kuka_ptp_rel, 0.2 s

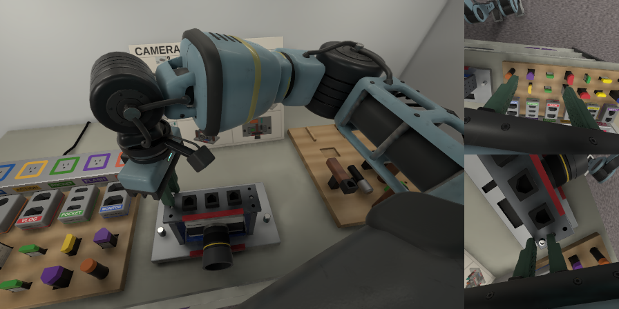R joints 123 18 -83 106 -85 97 -146, 433 -23 146, 0 0 -100, -82 58 0, 17. L joints 154 62 -93 125 -61 103 -139, 367 272 270, 0 0 -100, 42 91 0, 70. Torso joints 365. Base. Head -27 47. Camera 200 -36 467, 61 -31 -73, -45 -89 0

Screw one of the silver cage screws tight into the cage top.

R: PTP_REL {A1 0.18, A2 0.18, A3 -0.17, A4 0.17, A5 0.20, A6 -0.21, A7 14.85}
R: GRIP(0.5)
